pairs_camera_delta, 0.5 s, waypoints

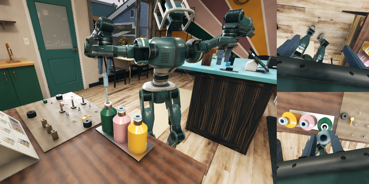R -163 -96 645, -8 98 20, -94 -14 31, 34. L 450 -165 716, -1 92 38, -73 25 -63, 110. Base. Camera 1307, 2 -92 -38

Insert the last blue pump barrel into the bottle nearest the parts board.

R: position x=-2 y=+82 z=+33 grip=-34 | base forward=+0 left=+0 turn_left=+0.0
